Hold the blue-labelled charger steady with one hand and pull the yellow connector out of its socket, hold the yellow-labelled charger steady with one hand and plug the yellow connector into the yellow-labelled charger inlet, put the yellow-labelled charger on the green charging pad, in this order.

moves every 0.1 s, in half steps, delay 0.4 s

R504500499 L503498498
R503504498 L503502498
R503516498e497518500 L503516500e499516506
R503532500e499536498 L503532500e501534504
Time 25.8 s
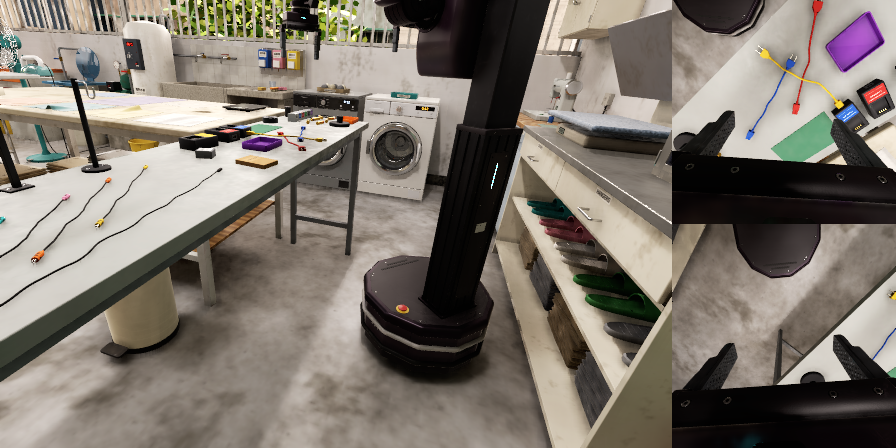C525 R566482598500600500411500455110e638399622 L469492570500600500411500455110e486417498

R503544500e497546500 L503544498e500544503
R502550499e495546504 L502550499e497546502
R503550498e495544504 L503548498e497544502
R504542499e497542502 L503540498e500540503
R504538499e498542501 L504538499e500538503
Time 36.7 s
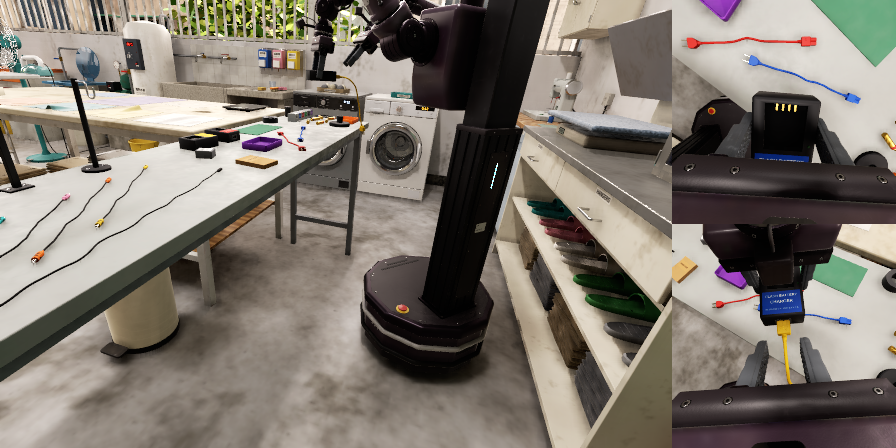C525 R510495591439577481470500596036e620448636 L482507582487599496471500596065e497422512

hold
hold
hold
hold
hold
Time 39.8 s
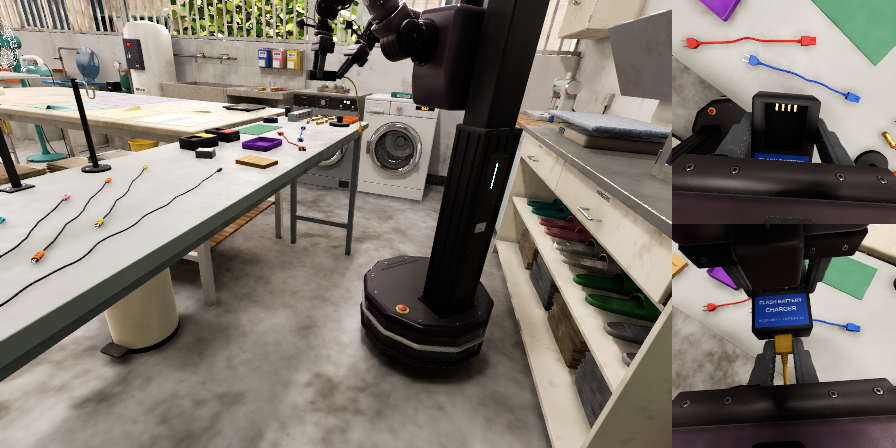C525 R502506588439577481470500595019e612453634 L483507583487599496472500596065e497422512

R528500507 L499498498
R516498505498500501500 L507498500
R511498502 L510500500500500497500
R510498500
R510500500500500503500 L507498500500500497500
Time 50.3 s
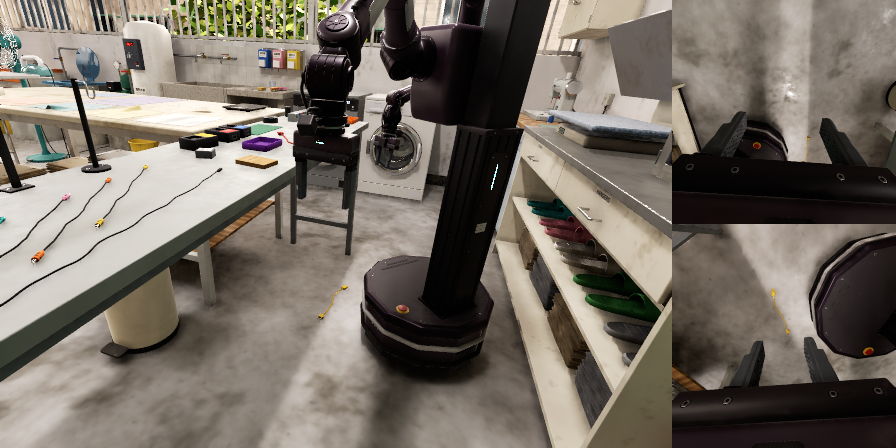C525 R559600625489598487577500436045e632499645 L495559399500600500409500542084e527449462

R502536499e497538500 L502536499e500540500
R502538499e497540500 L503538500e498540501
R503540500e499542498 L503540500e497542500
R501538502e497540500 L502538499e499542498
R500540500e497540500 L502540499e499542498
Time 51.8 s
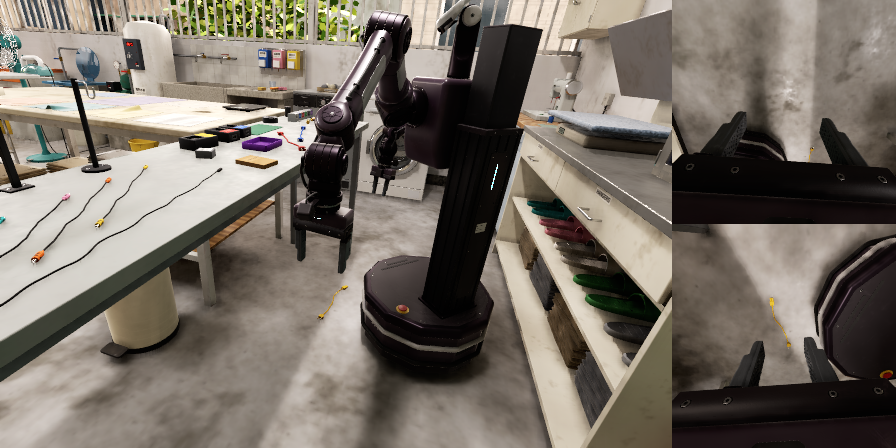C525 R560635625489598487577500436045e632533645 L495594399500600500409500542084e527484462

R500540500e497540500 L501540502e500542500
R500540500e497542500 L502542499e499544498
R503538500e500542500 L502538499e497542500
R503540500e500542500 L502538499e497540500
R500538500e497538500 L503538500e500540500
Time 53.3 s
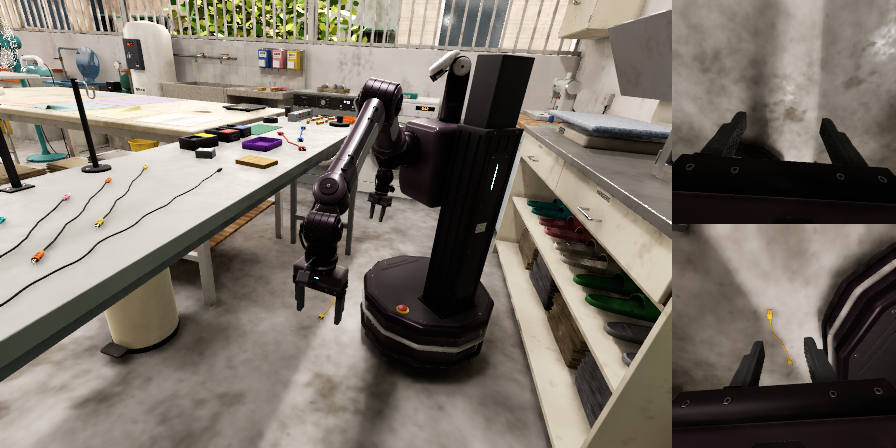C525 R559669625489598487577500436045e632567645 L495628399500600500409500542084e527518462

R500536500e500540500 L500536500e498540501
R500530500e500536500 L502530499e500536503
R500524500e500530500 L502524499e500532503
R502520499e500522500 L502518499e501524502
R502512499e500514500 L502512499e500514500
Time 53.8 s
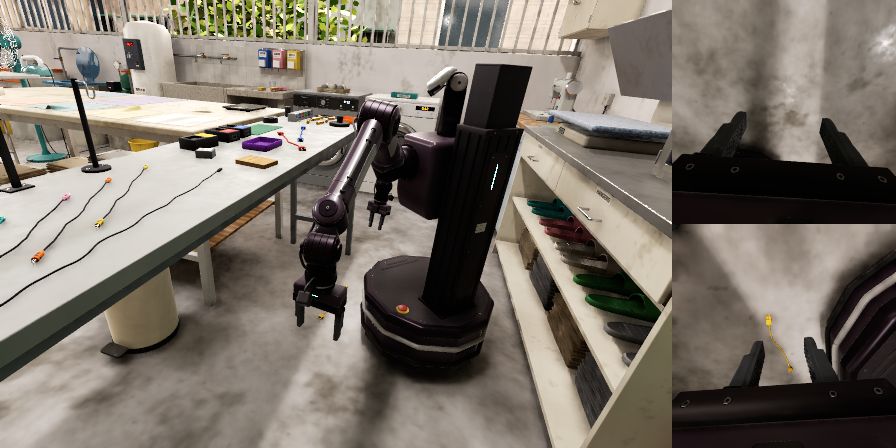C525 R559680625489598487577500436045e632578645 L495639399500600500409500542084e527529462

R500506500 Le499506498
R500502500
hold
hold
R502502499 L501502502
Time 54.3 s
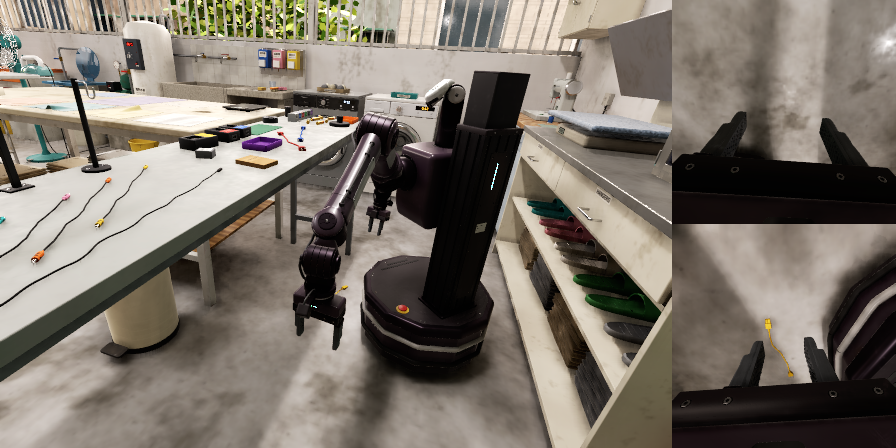C525 R560685625489598487577500436045e632583645 L495645399500600500409500542084e527534462

R502508499e498508501 L501508502e498508501
R500516500e498516501 L502516499e498520501
R500526500e500528500 L502526499e500530500
R500536500e500536500 L502536499e500538500
R503544500e499544498 L500544500e499544498
R502552499e497548500 L500552500e498548494
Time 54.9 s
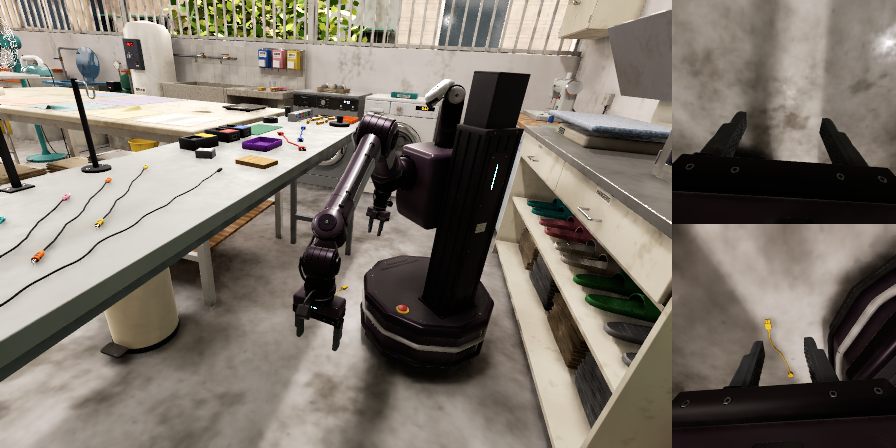C525 R560687625489598487577500436045e632585645 L495646399500600500409500542084e527536462

R500548500e497544500 L502548499e498544497
R500540500e497540500 L503542500e499542498
R501536502e500540500 L501538502e500540500
R503536500e500540500 L500536500e500540500
R502538499e500540500 L502538499e498540501
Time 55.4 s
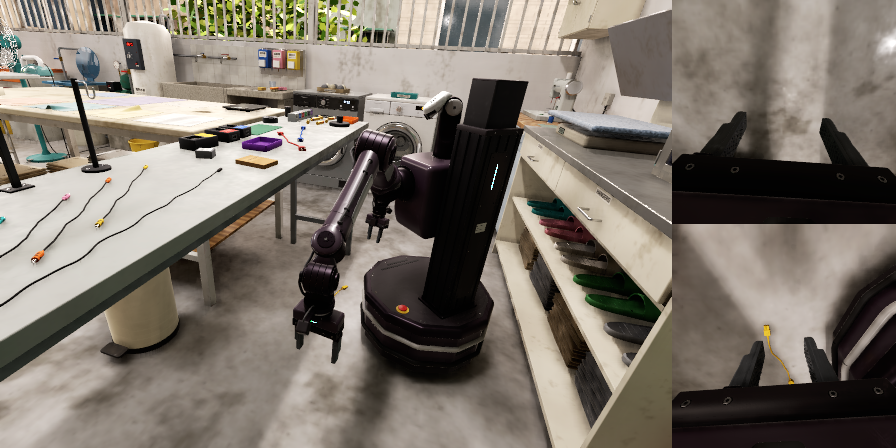C525 R560699625489598487577500436045e632597645 L495658399500600500409500542084e527548462

R500540500e497542500 L502540499e497542500
R500540500e497540500 L500540500e500542500
R500540500e500540500 L500538500e500542500
R500540500e500542500 L500540500e500542500
R500540500e500542500 L502540499e499542498
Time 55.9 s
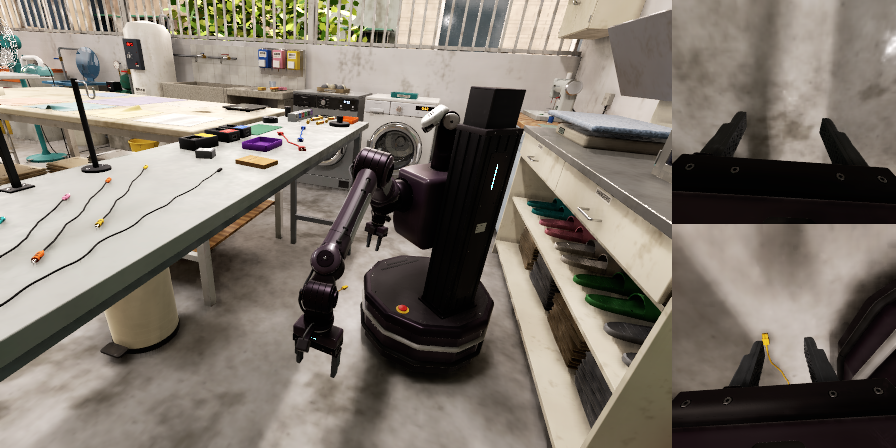C525 R560710625489598487577500436045e632608645 L495669399500600500409500542084e527559462

R502540499e500540500 L502540499e499540498
R502536499e500536500 L501536502e498538501
R500536500e500538500 L501538502e498540501
R500538500e500540500 L500538500e500542500
R500542500e500542500 L502542499e499544498
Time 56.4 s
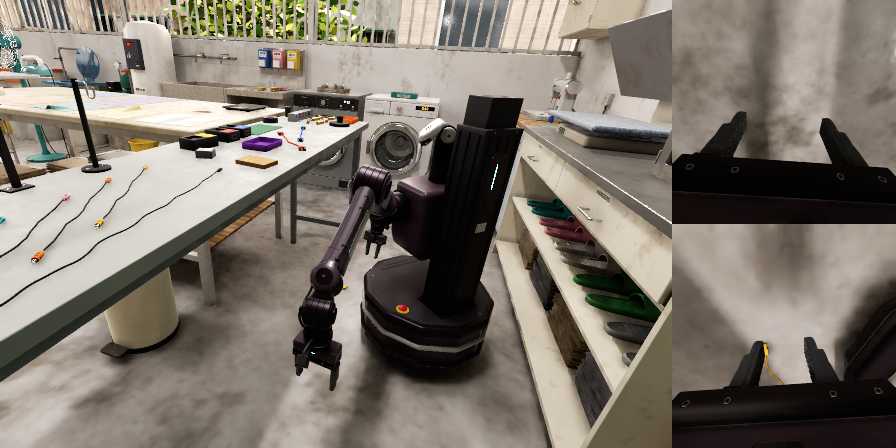C525 R560721625489598487577500436045e632619645 L495680399500600500409500542084e527570462

R500540500e500542500 L502540499e500542500
R500536500e500540500 L500536500e500540500
R500528500e501534502 L500528500e500534503
R500518500e501522502 L500518500e500526503
R500508500 L502508499
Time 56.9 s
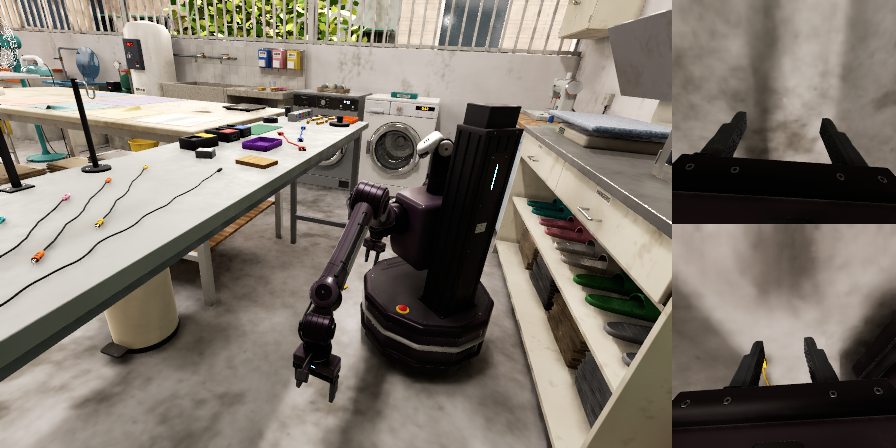C525 R560733625489598487577500436045e632631645 L495692399500600500409500542084e527581462

hold
hold
hold
hold
R484508492495500504500
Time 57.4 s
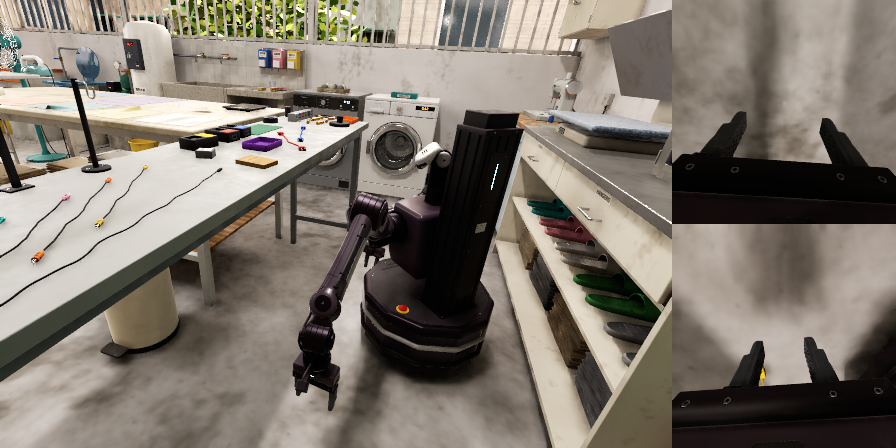C525 R560738625489598487577500436045e632635645 L495697399500600500409500542084e527587462

R464518485492500506497
R445526477487502510500
R430530470485502514500
R426534468486500515500
R424534469486500515500
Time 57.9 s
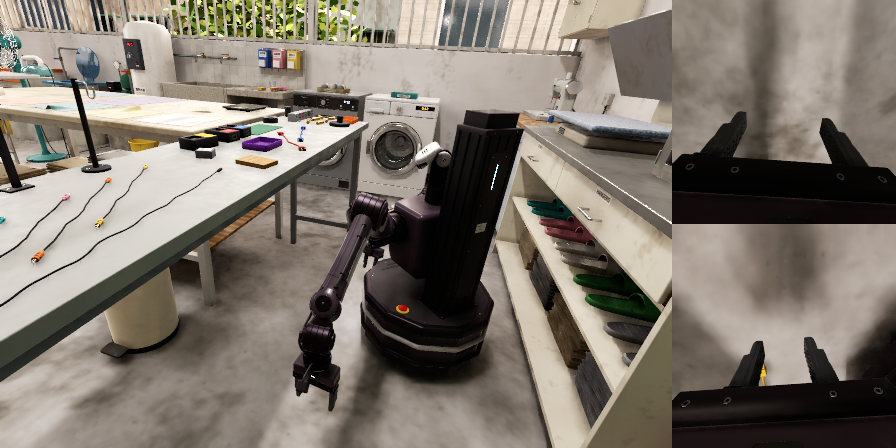C525 R556740623487598484577500436045e630638645 L495697399500600500409500542084e527587462

R431530472485502514500
R441524475487502512500
R454518482490502510500
R469512489495500506500
R485506494498500504500
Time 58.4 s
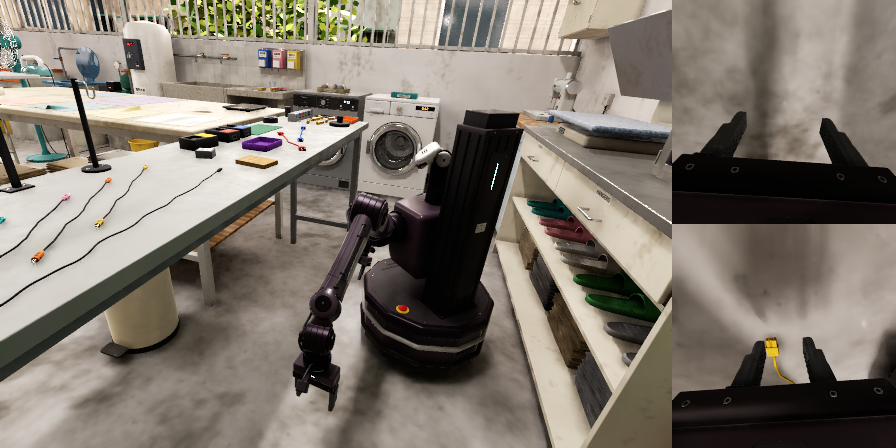C525 R536749615475592470576499435042e619650639 L495697399500600500409500542084e527587462

hold
hold
hold
hold
hold
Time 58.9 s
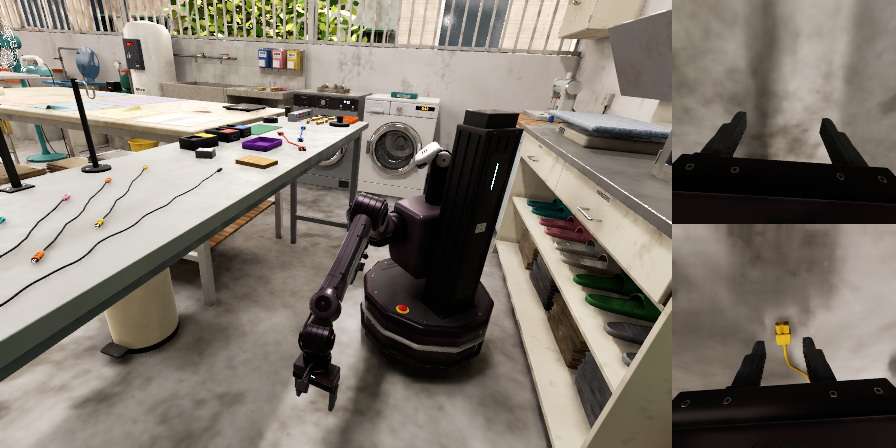C525 R529752612470589466576500435042e615654636 L495697399500600500409500542084e527587462

R498500501
hold
R500498500
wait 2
R495508494500500500496
R488516487500500500494
R485522484e478508484
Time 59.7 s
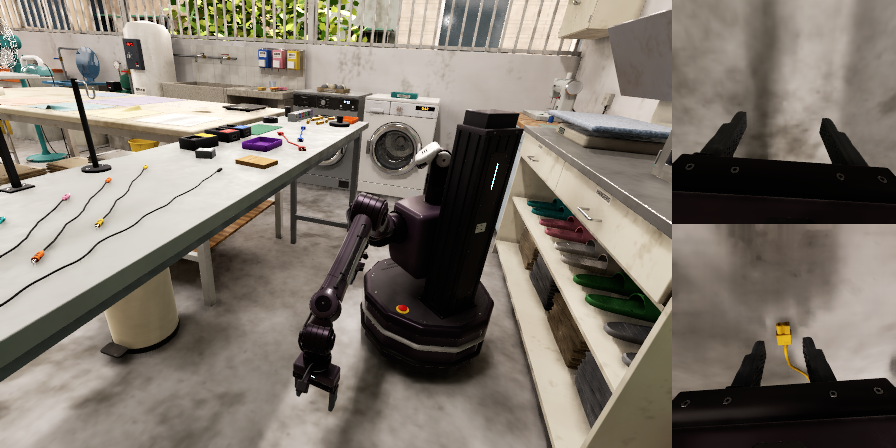C525 R529752612470589466576500434042e615654636 L495697399500600500409500542084e527587462

R486522485
R490520487
R494520492
R496512495
R499502498
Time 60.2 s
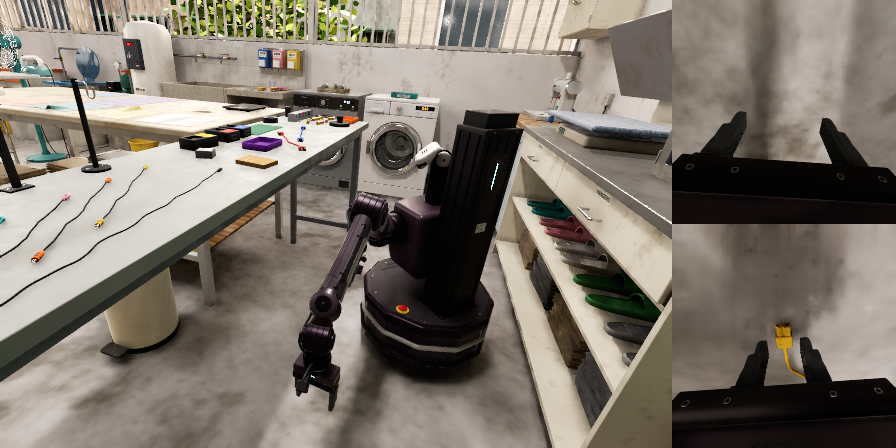C525 R526757609470589466576500434036e611656632 L495697399500600500409500542084e527587462

hold
R500500500500500500464
hold
hold
hold
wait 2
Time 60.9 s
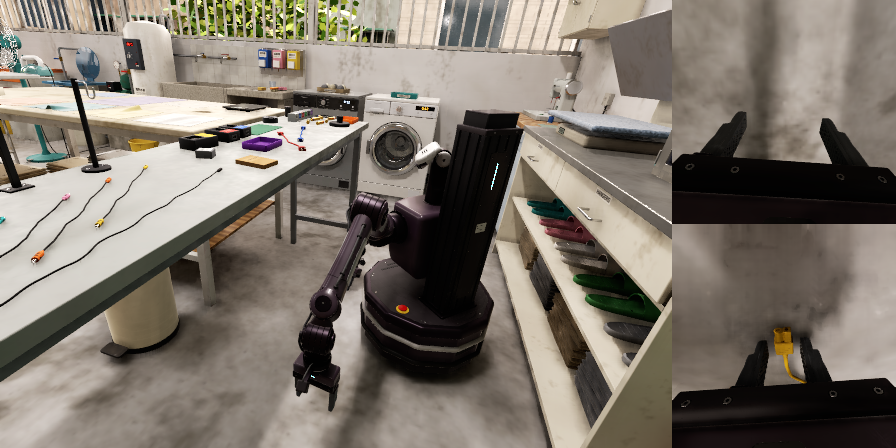C525 R525760608470589466575500434036e610658631 L495697399500600500409500542084e527587462

hold
hold
R514486509
R530474523
R546472541
R561482547
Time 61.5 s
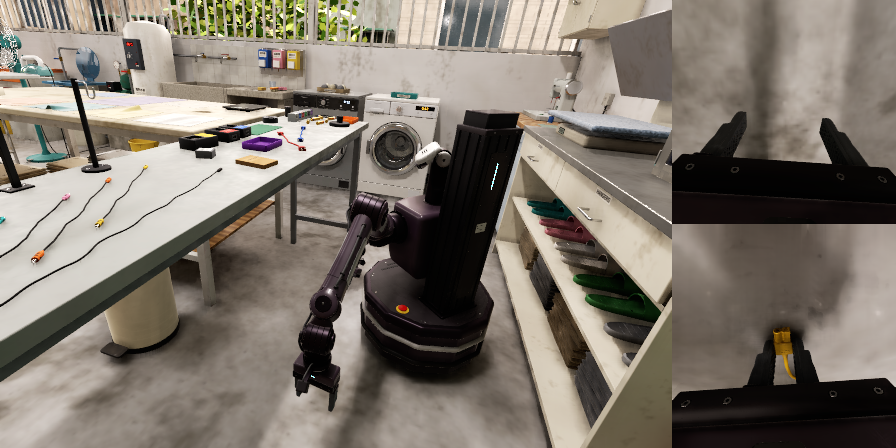C525 R525760608470589466575500434019e609658631 L495697399500600500409500542084e527587462

R564492552
R566498551
R568500554e554482522
R568498554e552480519
R565498553e551484514
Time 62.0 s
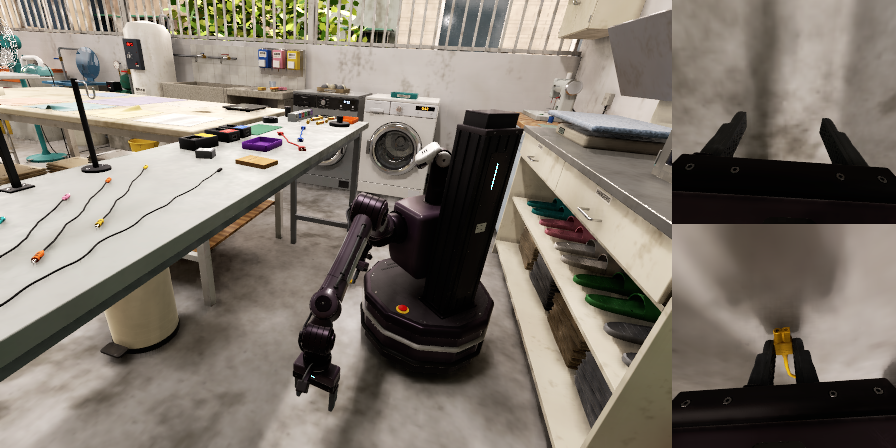C525 R538755619470589466575500434019e623653639 L495697399500600500409500542084e527587462

R567500552e547486512
R567500552e547486509
R564500552e546488505
R562510549e537494502
R555518543e526498501
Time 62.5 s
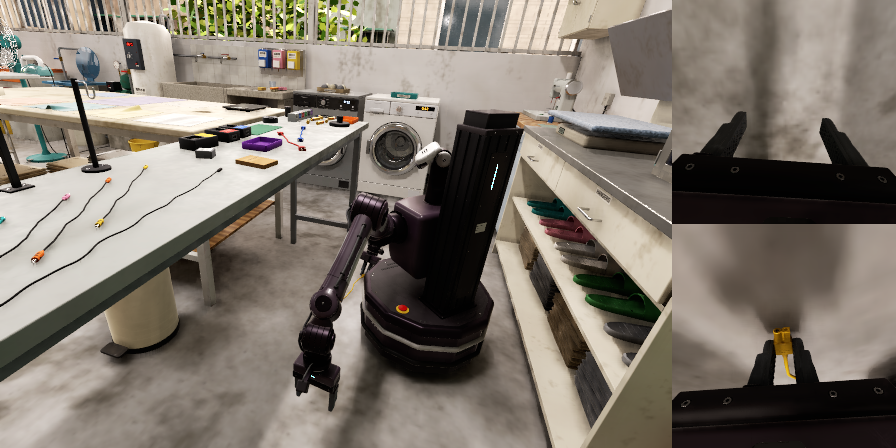C525 R557755633470589466575500434019e638649644 L495697399500600500409500542084e527587462

R540522533
R526520521500500500515
R512512509
hold
hold
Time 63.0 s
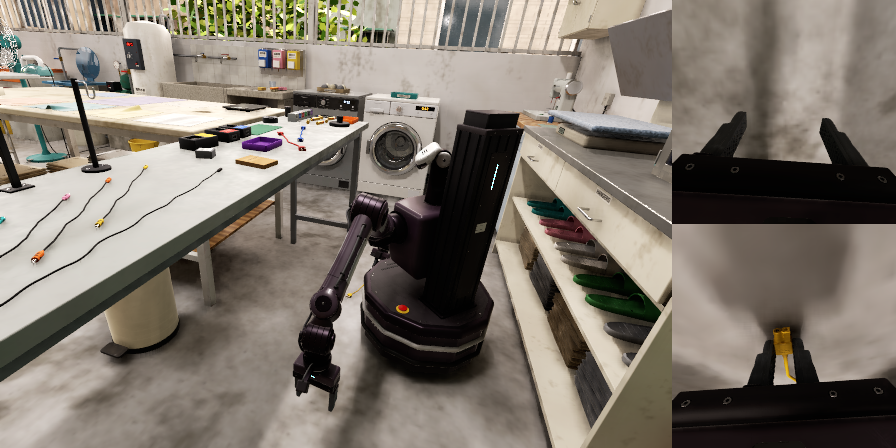C525 R572758646470589466575500434019e646648645 L495697399500600500409500542084e527587462

hold
hold
hold
hold
L500498500
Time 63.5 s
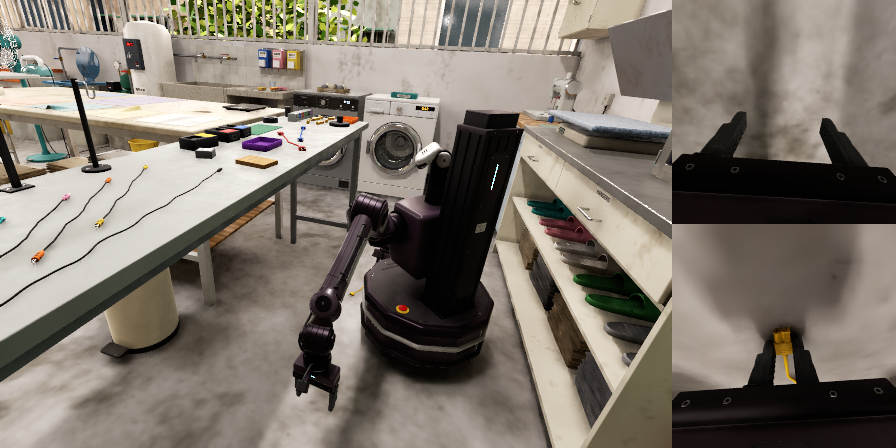C525 R574760647470589465576499435028e647649645 L495697399500600500409500542084e527587462

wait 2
R498498501510502493500
R497496502519504486500
R497492500529504475500
R499488498537504467500
R497486500539504463500
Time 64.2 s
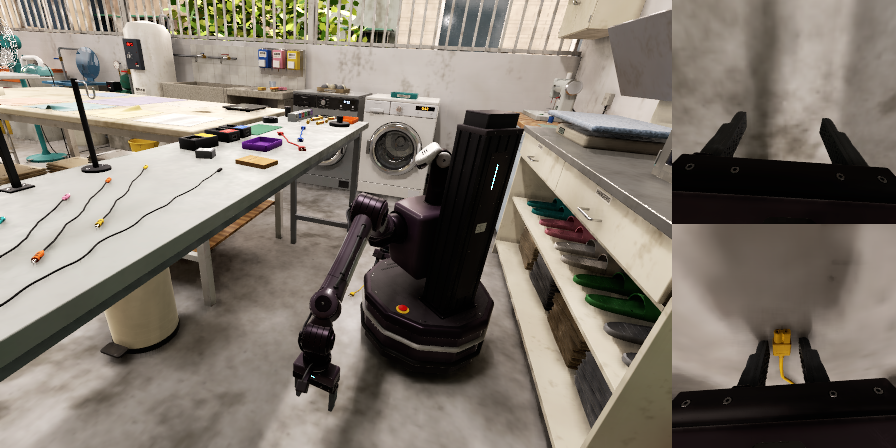C525 R574760647472591468575500434034e646648645 L495697399500600500409500542084e527587462

R498488501541506461500e412482489
R500490500541506459500e395492477
R500492500541506459500e381506462
R499494498540506460500e380516448
R499494498540504460500
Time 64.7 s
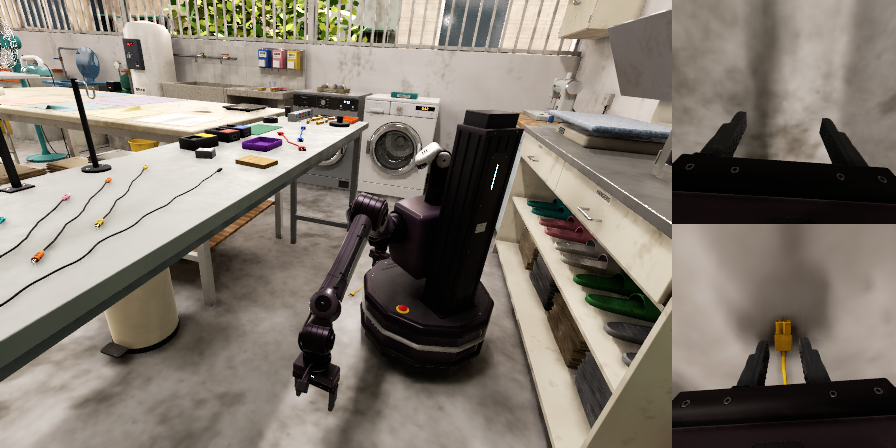C525 R573757647501600501572500431034e632643644 L495697399500600500409500542084e527587462

R499494496535504463500
R499494496527504470500
R500496497520504477500e438528434
R498498497515502486500
R497498500508500494500e473506470
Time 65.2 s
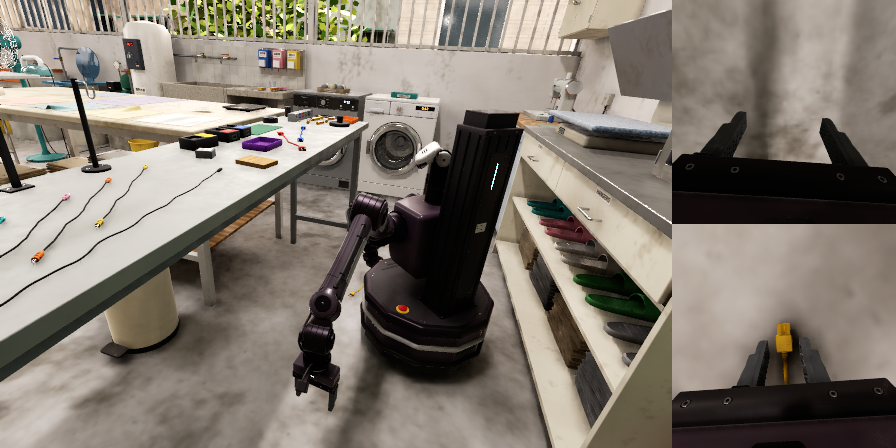C525 R573756647537586535569500428034e602648630 L495697399500600500409500542084e527587462

R500498500503500498500
hold
hold
R502506503
R504514505
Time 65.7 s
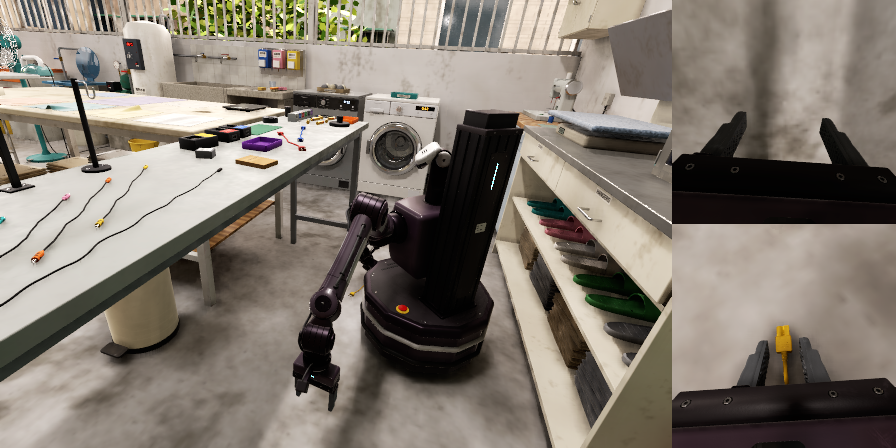C525 R573755647547577544568500426034e592652619 L495697399500600500409500542084e527587462

R504518505e506522495
R502516503e508524497
R504508502
R501502502
hold
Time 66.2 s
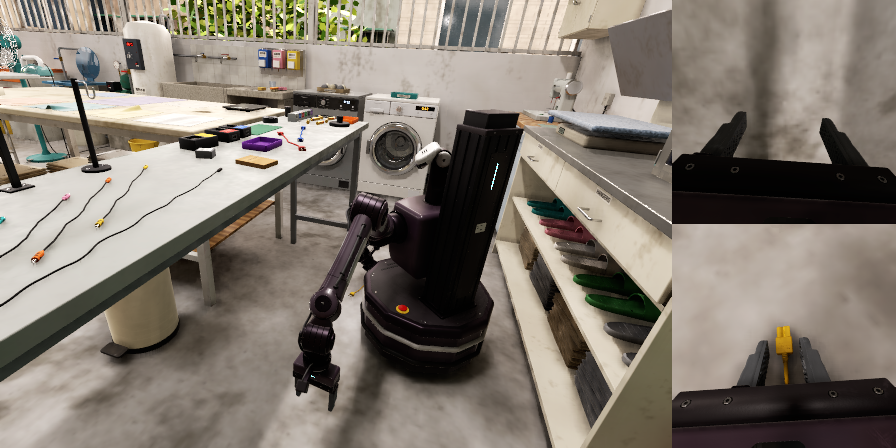C525 R573758647547577544568500426034e593654618 L495697399500600500409500542084e527587462

R500500500500500500466
hold
hold
hold
hold
hold
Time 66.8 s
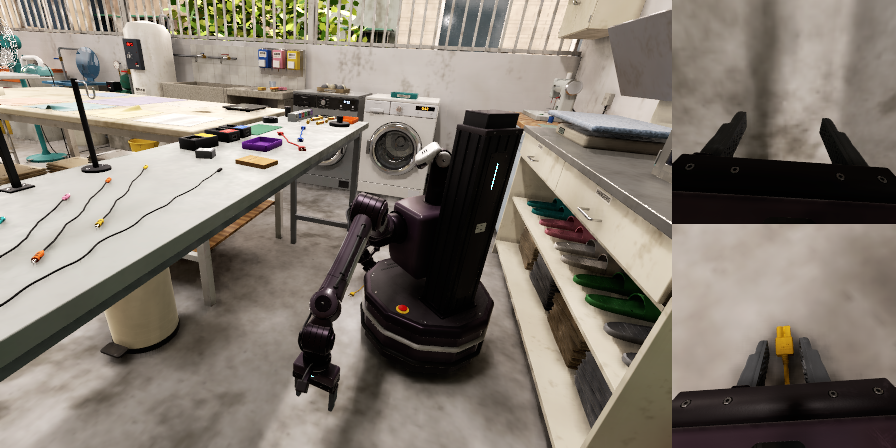C525 R574759648547577543568500426034e593656618 L495697399500600500409500542084e527587462

hold
hold
R497474500500494500500
R494444499500488500500e502442529
R492416499500484500500e499410531
R492400499500480500500e498398527
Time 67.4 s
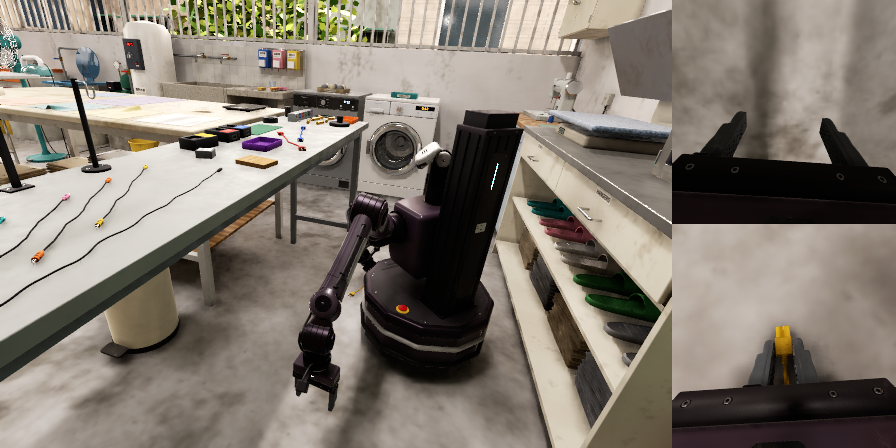C525 R574759648547577543568500426019e593656618 L495697399500600500409500542084e527587462

R492392499500478500500e504394522
R492392499500478500500e508394511
R490392497499478498500e510398503
R489392498499476498500e512396493
R486392498500470500500e515380476
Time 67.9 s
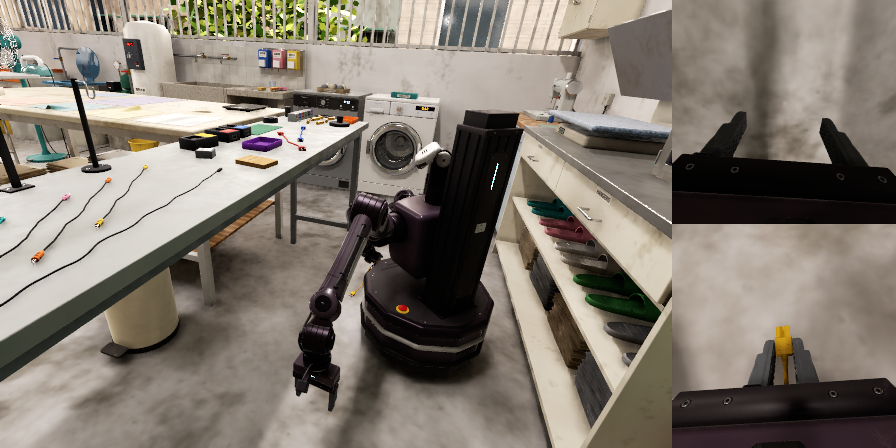C525 R572736647539577551579501439019e594632626 L495697399500600500409500542084e527587462

R486394495500464500500e523378468
R490402493500456500500e542394479
R490414493500450500500
R488430494500450500500
R487444492500450500500
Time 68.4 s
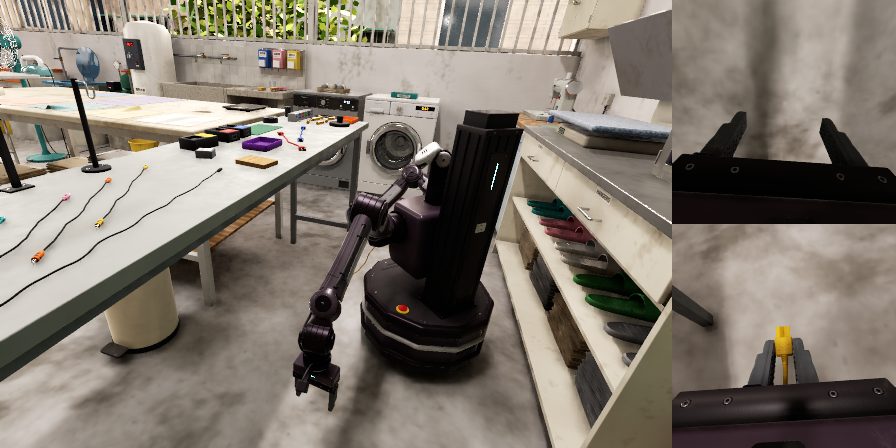C525 R568707647524577560593500463019e599601622 L495697399500600500409500542084e527587462

R488454491500448500500
R490460490500448500500e574468515
R492462489500448500500e582476519
R490462487500448500500
R490460487500448500500
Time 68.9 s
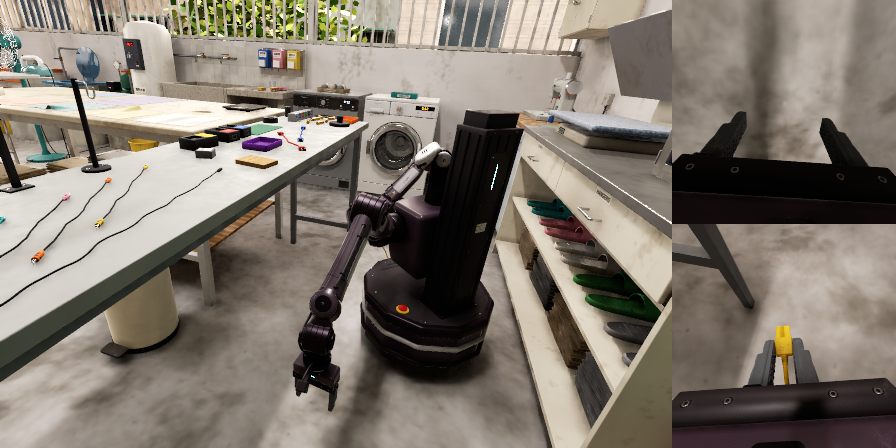C525 R565688644493577564599500511019e616583622 L495697399500600500409500542084e527587462

R490460487498448501500
R492462486498448501500
R492462486500448500500e604508504
R494460485500448500500e601520504
R495460484500448500500e601542514
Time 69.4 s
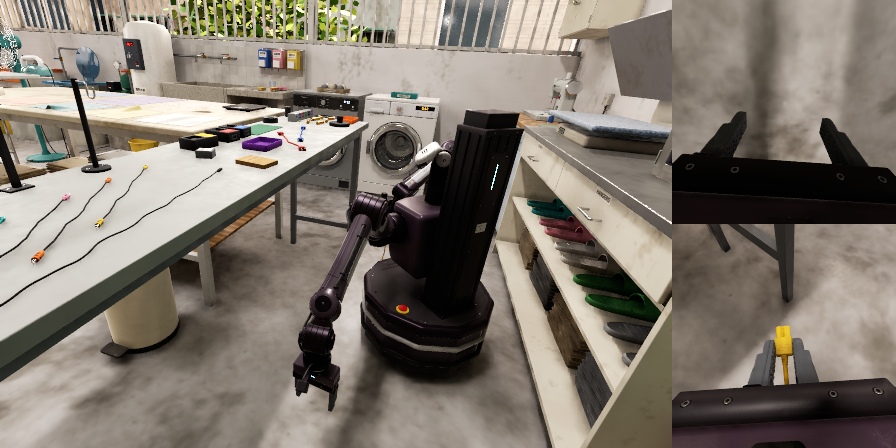C525 R562678641463577553582500557019e641578626 L495697399500600500409500542084e527587462

R495462484500448500500
R495464484500448500500
R495460484500448500500
R498462484500448500500
R498462484500448500500
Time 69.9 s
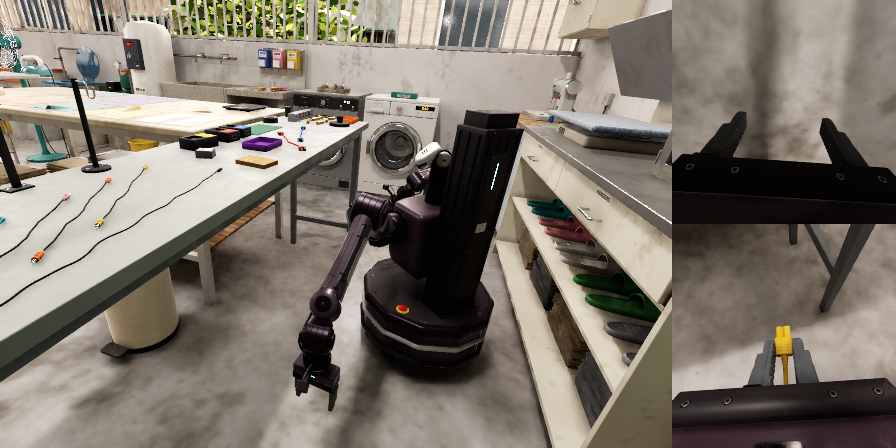C525 R560667636443577529545500589019e668585629 L495697399500600500409499542084e527587462

R497462482500448500500e516506495
R498464484500452500500e506498495
R501470484500458500500e499496498
R502476489500468500500e496496501
R501484494500478500500e496496501
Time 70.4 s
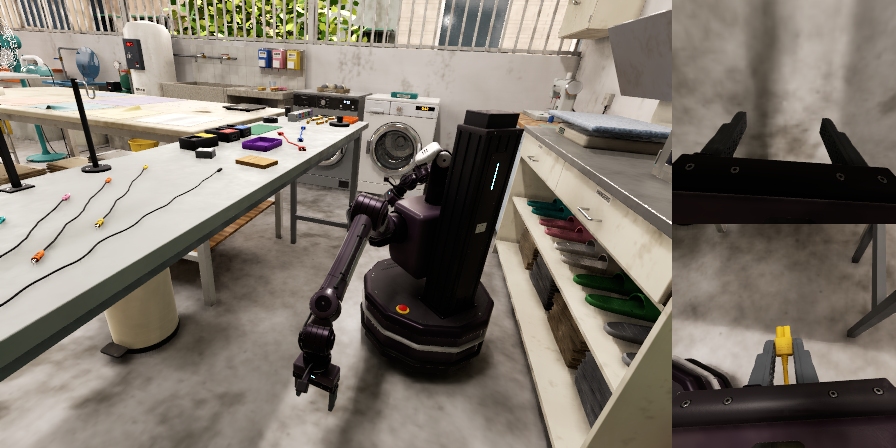C525 R559657632436577498497500600019e679590627 L495697399500600500409500542084e527587462

R500492497
hold
R502498499500500500500
hold
hold
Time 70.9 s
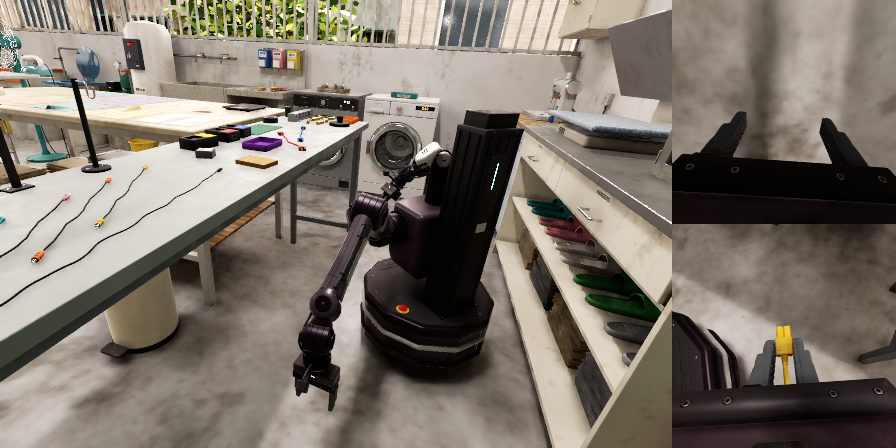C525 R559651629438577481471500596019e678590627 L495697399500600500409500542084e527587462

R501494502 L500494500
R501486502e500488500 L500486500e500486500
R500476500e498474501 L503476500e499474498
R500466500e498464501 L502466499e499466498
R502458499e500460500 L500458500e500460500
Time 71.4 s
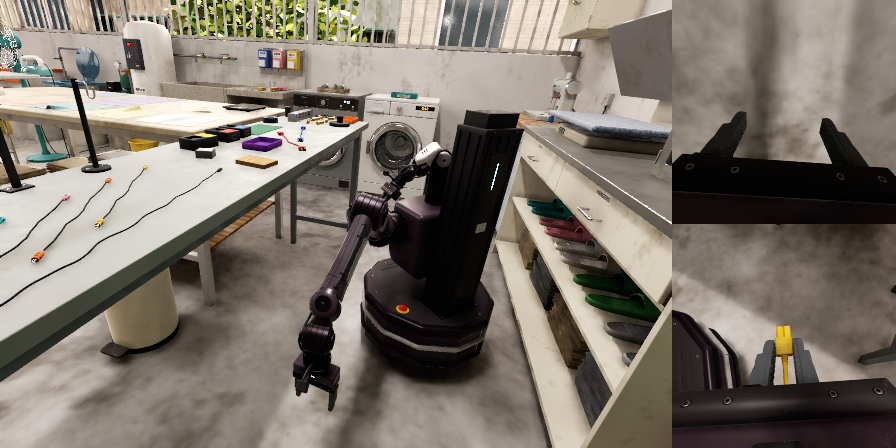C525 R559651629438577481471500596019e678590627 L495697399500600500409500542084e527587462

R502450499e500456497 L500450500e501454502
R502448499e500456497 L501448502e501454504
R501454502e500458497 L500454500e500458503
R501462502e500462500 L500462500e500462500
R502462499e500462500 L502462499e502462499
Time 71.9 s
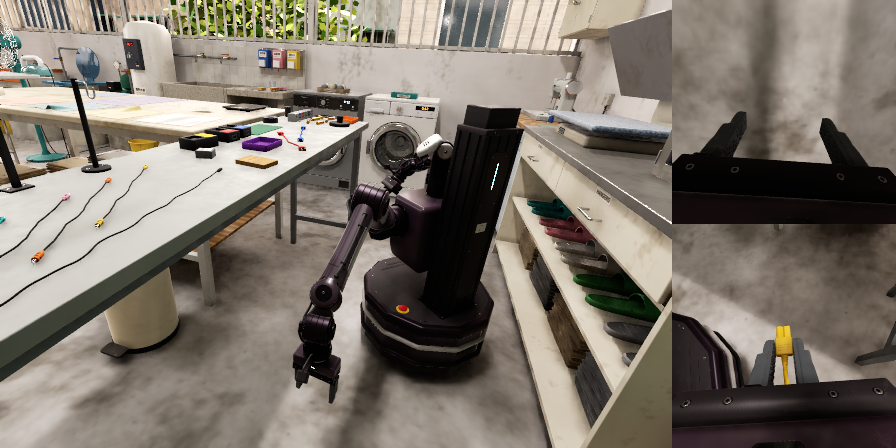C525 R559641629438577481471500596019e678580627 L495687399500600500409500542084e527577463

R502458499e500460500 L502458499e500460500
R502460499e500460500 L502458499e500460500
R500460500e500460500 L500460500e500460500
R500462500e500460500 L500462500e500462500
R501462502e500462500 L500462500e500462500
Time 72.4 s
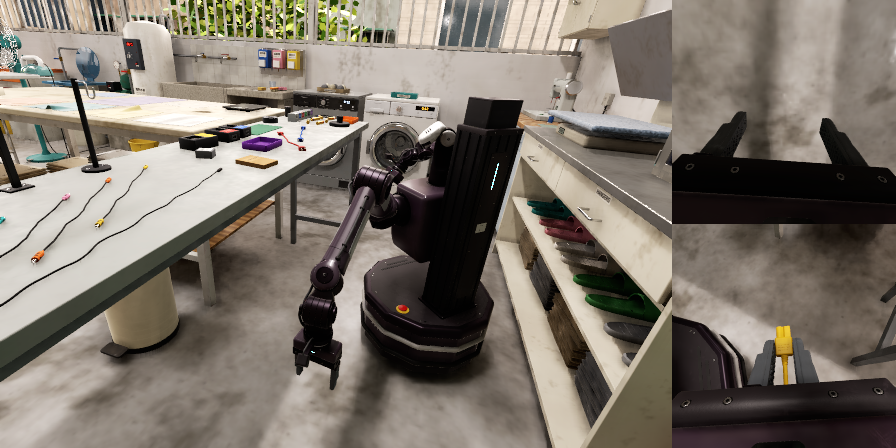C525 R559629629438577481471500596019e678569627 L495675399500600500409499542084e527565463

R503460500e500462500 L503460500e500462500
R502462499e500462500 L503462500e500462500
R502462499e500462500 L502462499e500462500
R502462499e500462500 L500462500e499462498
R502458499e500460500 L500458500e500460500
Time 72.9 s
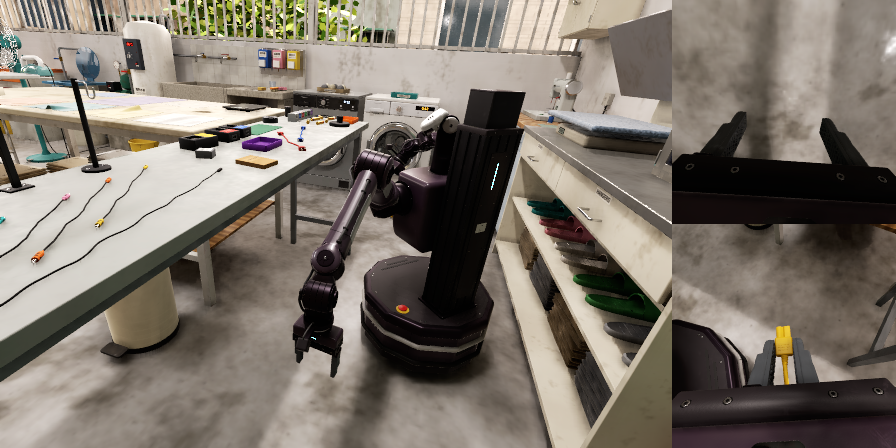C525 R559618629438577481471500596019e678558627 L495664399500600500409500542084e527555463

R501460502e500460500 L500458500e500460500
R501460502e500460500 L502460499e500460500
R502460499e500460500 L502460499e499462498
R502464499e500460500 L500464500e499462498
R503470500e500462503 L501470502e499466496
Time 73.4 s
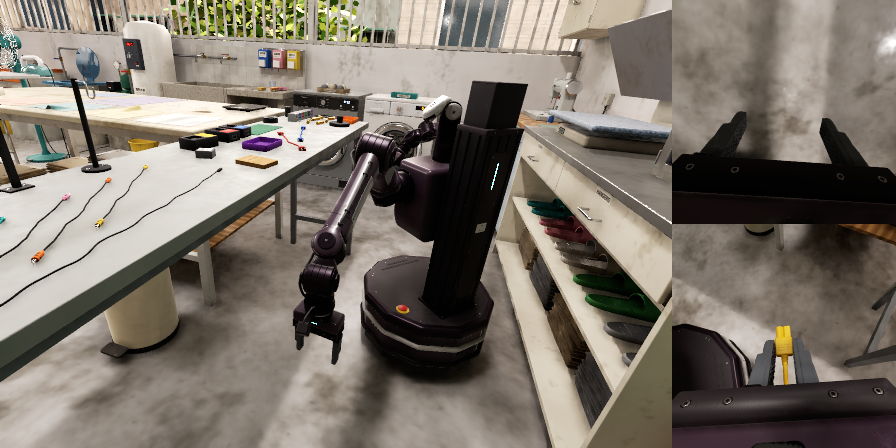C525 R559607629438577481471500596019e678547627 L495654399500600500409500542084e527544463

R502480499e500474503 L501480502e499476496
Re498488501
hold
R501496502
L502496499
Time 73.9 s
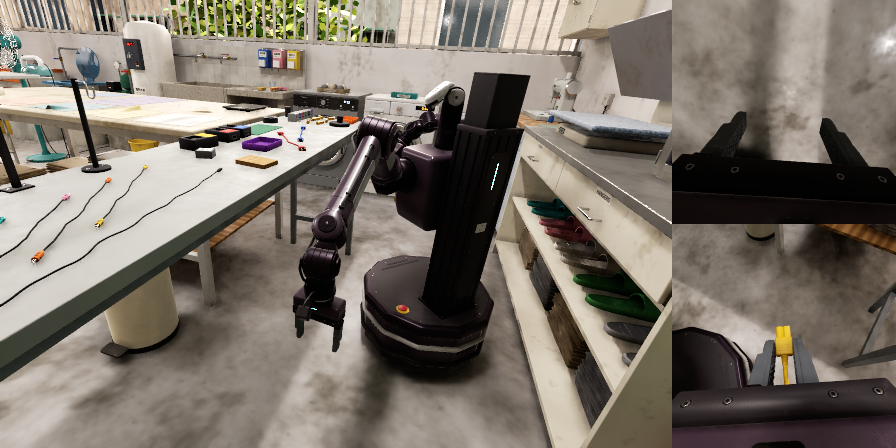C525 R559599629438577481471500596019e678537627 L495645399500600500409500542084e527534462

hold
hold
R502496499 L500494500
R502490499e500492500 L500490500e500492500
R502482499e500484500 L503484500e500484500
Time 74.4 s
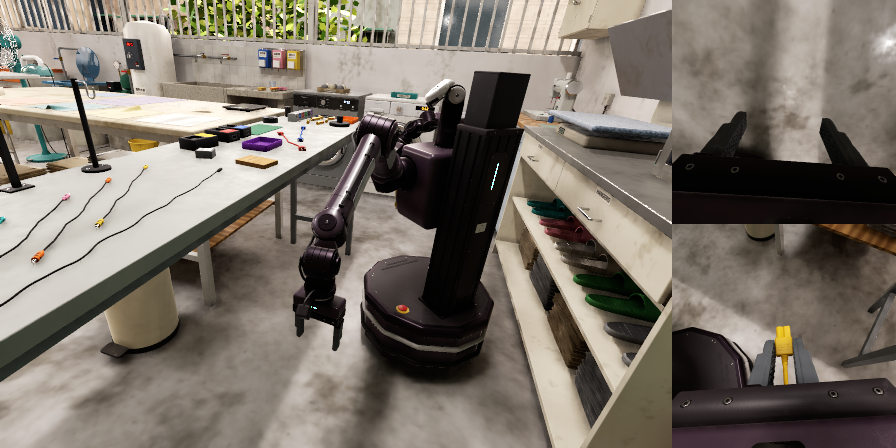C525 R559599629438577481471500596019e678537627 L495645399500600500409500542084e527534462

R501476502e500476500 L503478500e500478500
R501472502e500470500 L502470499e500472500
R502466499e500464500 L500464500e500466500
R502460499e500462500 L500460500e500462500
R502454499e502460499 L502454499e500458503
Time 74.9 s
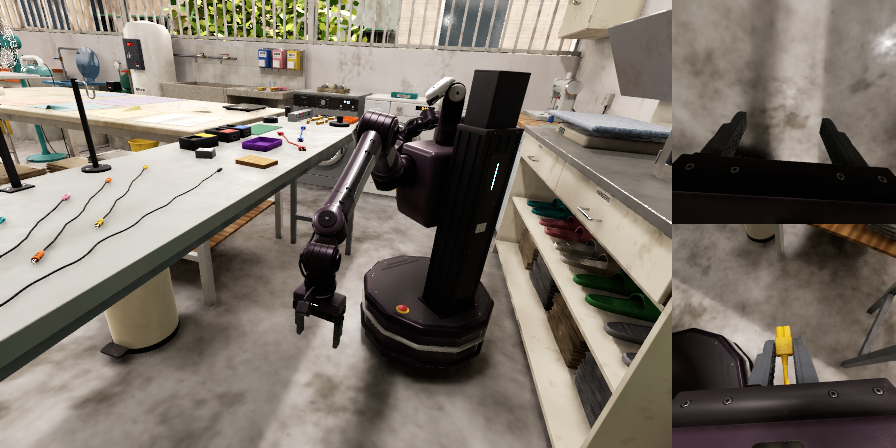C525 R559595629438577481471500596019e678534627 L495642399500600500409500542084e527531462

R503448500e500458497 L502448499e501456504
R503454500e502460499 L503454500e501458502
R502460499e500460500 L501460502e500460500
R502462499e498460501 L500462500e499462498
R502458499e500458500 L502456499e500460500
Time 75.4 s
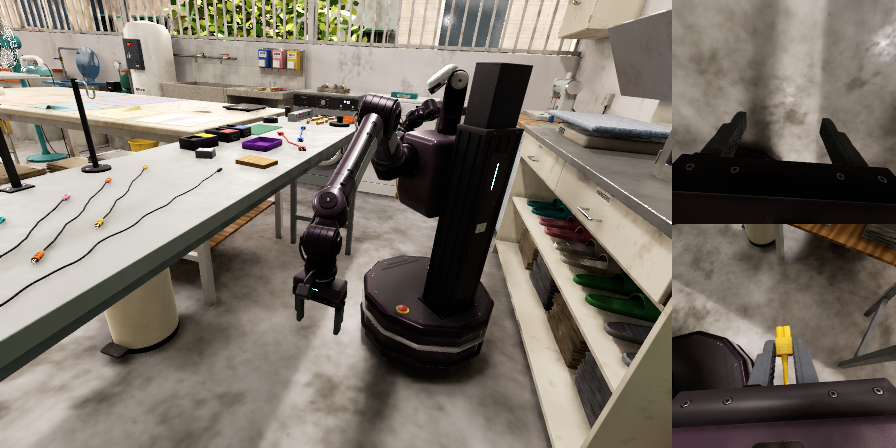C525 R559584629438577481471500596019e678523627 L495630399500600500409500542084e527520463

R501460502e500460500 L502458499e500460500
R503460500e500460500 L502460499e500462500
R502458499e500460500 L500460500e500460500
R502458499e500460500 L503460500e500460500
R503462500e500460500 L503462500e500462500
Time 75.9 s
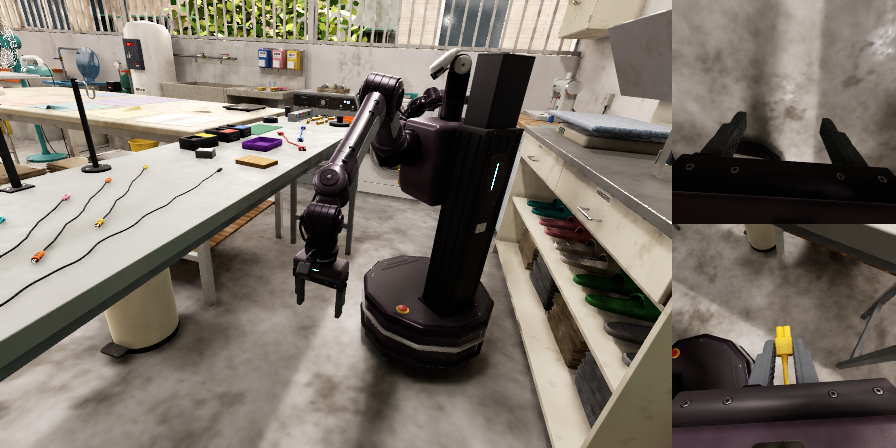C525 R559573629438577481471500596019e678512627 L495619399500600500409500542084e527509463

R503460500e500460500 L502458499e500460500
R500458500e500458500 L500458500e500460500
R500460500e498460501 L500460500e500460500
R503458500e500460500 L503458500e500460500
R503458500e502460499 L502456499e500460500
